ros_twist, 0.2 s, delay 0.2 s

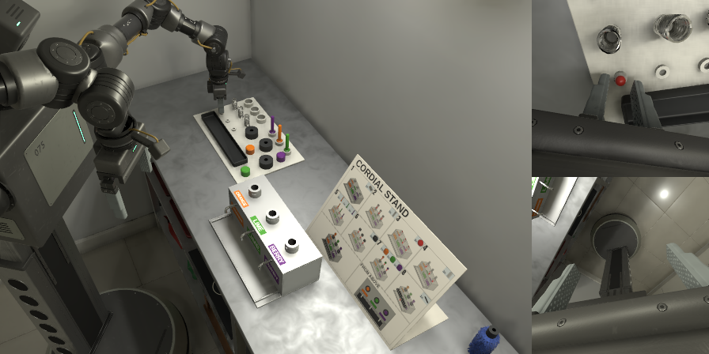R 381 -140 510, 0 0 -100, 0 -100 0, 110. L 274 714 39, 0 0 -100, 29 -96 0, 28. Base. Camera 752 -681 1171, -15 68 -72, 98 21 0

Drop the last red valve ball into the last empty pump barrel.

right_twist: {linear: {x: 0.000, y: 0.000, z: 0.000}, angular: {x: 0.00, y: 0.00, z: 0.00}}
right_gripper: {position: 0.110}
left_twist: {linear: {x: 0.001, y: -0.001, z: -0.002}, angular: {x: 0.00, y: 0.00, z: 0.00}}
left_gripper: {position: 0.028}
cmd_vel: {linear: {x: 0.000, y: 0.000}, angular: {z: 0.00}}
